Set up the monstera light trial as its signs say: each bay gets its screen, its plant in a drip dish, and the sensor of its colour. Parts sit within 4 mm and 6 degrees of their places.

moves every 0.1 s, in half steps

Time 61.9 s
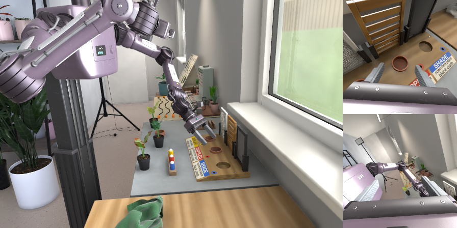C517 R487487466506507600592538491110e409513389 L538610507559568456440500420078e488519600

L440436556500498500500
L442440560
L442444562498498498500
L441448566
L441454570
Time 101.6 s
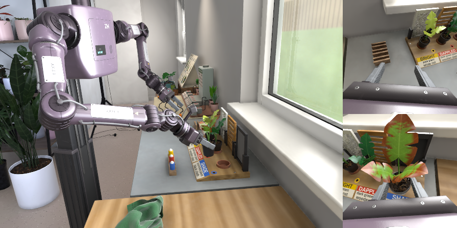C517 R536601470575560527534500406055e417541411 L508590577569569479471500404076e450482638

R585534488500504500500
R559532490
R530528494
R508516497
hold
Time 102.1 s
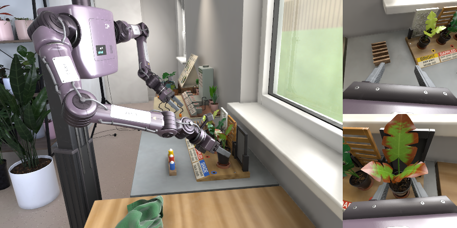C517 R548608469575560527533500406055e429542420 L508591577569569479471500404076e450482638

hold
hold
R498504498
R500510498
R498516498
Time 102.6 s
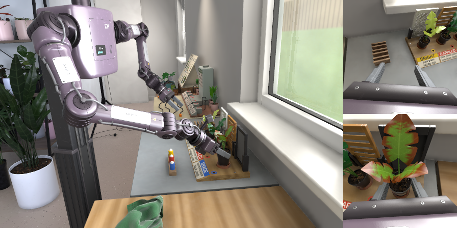C517 R548609469575560526533500406055e429542421 L508591577569569479471500404076e450482638

R496518500
R496520500
R496518500
R496512498
hold
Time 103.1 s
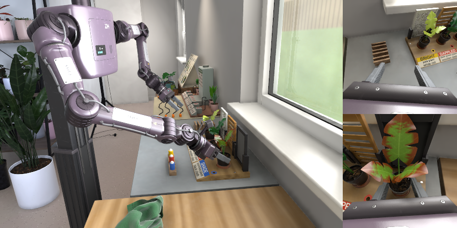C517 R548614469575560527533500406055e430543423 L508590577569569479471500404076e450482638

hold
hold
hold
R498500498500500500523
hold
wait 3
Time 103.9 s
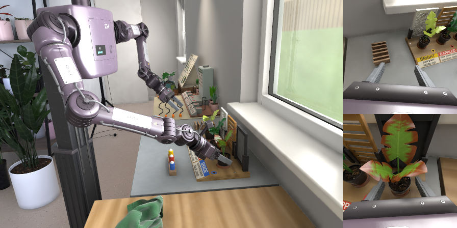C517 R548614469575560526533500406078e430543423 L508591577569569479471500404076e450482638

hold
R484494495
R463488487
R437482482
R415478482
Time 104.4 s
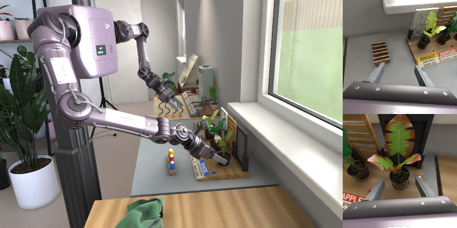C517 R541612467575560526533500406078e423543417 L508591577569569479471500404076e450482638

R399478485500500500500
R394482491500502502500
R394488497500506504500
R394494501500512506500
R393498505497516508500
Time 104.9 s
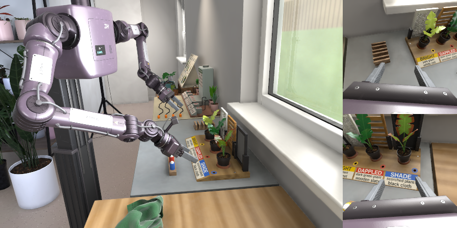C517 R512608464575563522528501404078e402538405 L508590577569569479471500404076e450482638

R395504509497516508500e438494492
R411506508498514506500
R433508505498510504500
R460506505500506502500
R484504501
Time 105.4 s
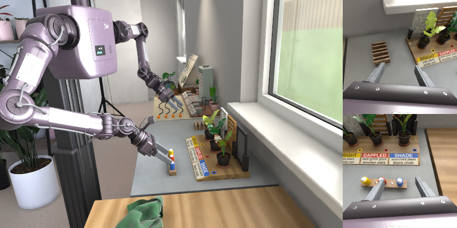C517 R491610467573567513517500402078e390537404 L508590577569569479471500404076e450482638

hold
hold
hold
R496498500500500500461
hold
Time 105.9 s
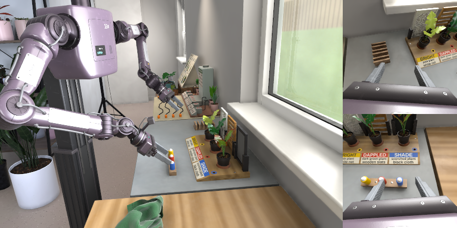C517 R491610466573567513517500401078e390537404 L508590577569569479471500404076e450482638

hold
hold
hold
hold
hold
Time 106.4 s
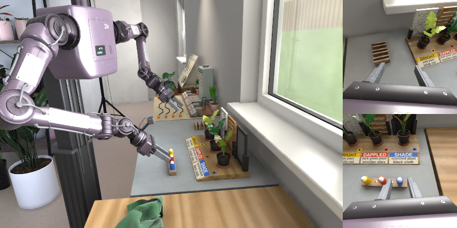C517 R491610466573567513517500401039e390537404 L508590577569569479471500404076e450482638

hold
R502508500
R508522503
R514532503
R518536503
R516534503
